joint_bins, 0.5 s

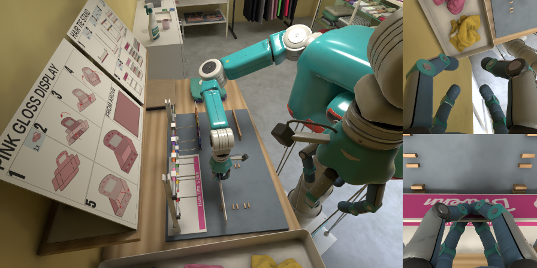R joints 55 45 -71 99 67 -80 49, 426 -198 99, 0 0 -100, 96 27 0, 1, tips 0 -7 122, 7 0 123, 0 8 122, -7 0 123. L joints 114 41 -75 62 -67 109 -40, 503 142 551, 0 0 -100, 0 -100 0, 42, tips 0 28 123, 28 0 123, 0 -28 123, -28 0 123. Torso joints 566. Base. Camera 750 185 861, -37 -58 -72, -82 57 -3

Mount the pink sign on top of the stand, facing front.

149 143 147 143 156 103 127 0 128 128 128 128 128 128 128 128 128 128 128 128 128 128 128 128 128 128 128 85 128 128 128 128 128 128 128 128 128 128 128 128 128 128 128 128
